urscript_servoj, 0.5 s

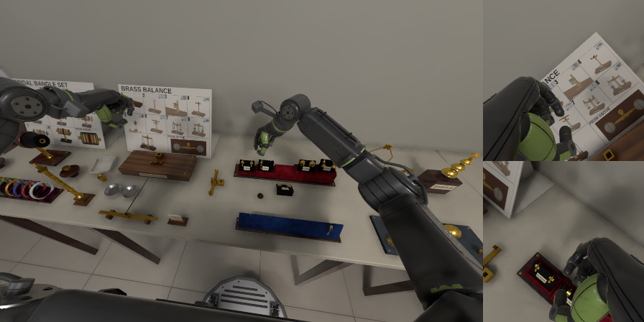R joints 69 17 -58 77 66 -82 43, 548 0 124, -37 25 -89, 91 27 -30, 11, tips 17 28 106, 18 65 108, 7 44 74, -10 40 66, -22 40 59. L joints 19 80 2 109 78 -55 11, 502 412 270, 37 -7 -93, -91 17 -37, 6, tips 18 -32 106, 18 -63 108, 6 -43 74, -10 -40 66, -22 -40 59. Torso joints 444. Base. Camera 102 11 553, 68 7 -73, 11 -99 0
servoj([1.2080, 0.3023, -1.0203, 1.3498, 1.1549, -1.4290, 0.7543]) # right
rq_move(225) # right
set_thumb([0.017, 0.028, 0.106]) # right
set_index([0.018, 0.065, 0.108]) # right
set_middle([0.007, 0.044, 0.074]) # right
set_ring([-0.010, 0.040, 0.066]) # right
set_little([-0.022, 0.040, 0.059]) # right
servoj([0.3389, 1.4001, 0.0328, 1.9100, 1.3556, -0.9617, 0.1967]) # left
rq_move(239) # left
set_thumb([0.018, -0.032, 0.106]) # left
set_index([0.018, -0.063, 0.108]) # left
set_middle([0.006, -0.043, 0.074]) # left
set_ring([-0.010, -0.040, 0.066]) # left
set_little([-0.022, -0.040, 0.059]) # left
set_torso([0.444])
set_base([0.000, 0.000, 0.0000])

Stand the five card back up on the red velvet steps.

servoj([1.1861, 0.3970, -0.9629, 1.4612, 1.3033, -1.4410, 0.4245]) # right
rq_move(224) # right
set_index([0.018, 0.066, 0.108]) # right
set_little([-0.021, 0.040, 0.059]) # right
servoj([0.3386, 1.3998, 0.0330, 1.9088, 1.3560, -0.9614, 0.1955]) # left
set_thumb([0.017, -0.032, 0.106]) # left
set_index([0.018, -0.062, 0.108]) # left
set_middle([0.006, -0.043, 0.073]) # left
set_ring([-0.010, -0.040, 0.065]) # left
set_little([-0.021, -0.039, 0.058]) # left
